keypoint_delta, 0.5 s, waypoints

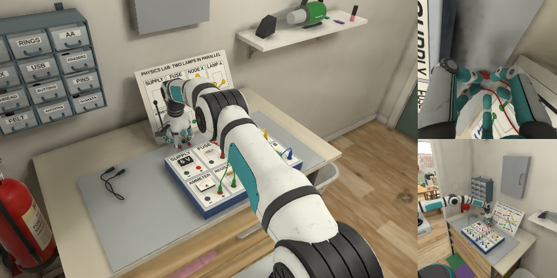R -112 768 936, 0 99 17, -2 -17 99, 36, tips 0 -26 133, 20 -7 142, 15 21 133, -15 21 132, -20 -6 143. Base. Camera 811, 1 63 77, 100 -1 0

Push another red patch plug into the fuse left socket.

R501518500500501496500500505t500501500i497502499m500500500r500501500l505502498 B500500500
